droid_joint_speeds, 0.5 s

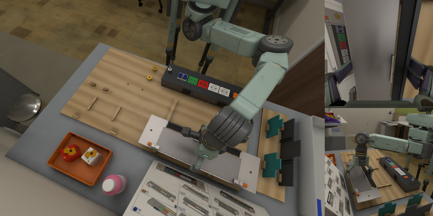R joints -54 108 85 82 74 94 69, 794 106 65, 6 -1 -100, -99 15 -6, 119. Torso joints 600. Base. Camera 920 -17 624, -42 -7 -90, -24 97 4

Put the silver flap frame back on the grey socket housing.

[-0.46, 0.10, -0.27, 0.61, -0.18, 0.03, -0.23, 0.05, 0.000, 0.000, 0.000, 0.000]
